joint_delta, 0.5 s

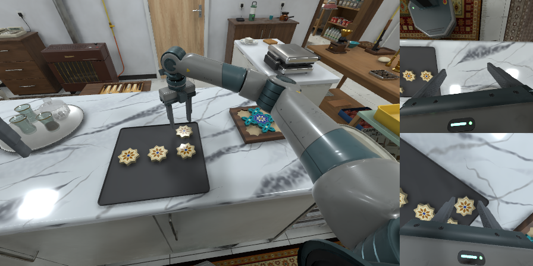R joints 82 22 -74 83 -99 101 42, 676 -103 951, -1 0 -100, 29 -96 0, 69. L joints -28 128 32 114 -60 76 -140, 503 379 1102, 0 0 -100, 0 100 0, 128. Torso joints 680. Base. Head -17 44. Camera 134 -22 1414, 68 -21 -70, -29 -96 0

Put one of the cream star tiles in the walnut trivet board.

R497500499501498496498500 B500500500 E500500
